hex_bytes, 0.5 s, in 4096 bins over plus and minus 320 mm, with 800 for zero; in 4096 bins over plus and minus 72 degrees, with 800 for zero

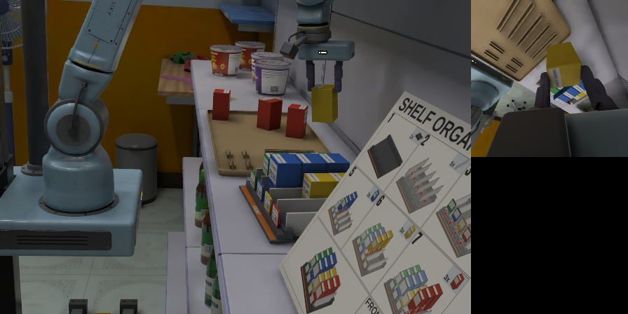R 172 223 1171, 12 99 2, 91 -10 -41, 43. Base. Camera 413, 2 31 95, 100 -6 0

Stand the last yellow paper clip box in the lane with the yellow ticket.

49F83F7C97D081D5F86AD800800800
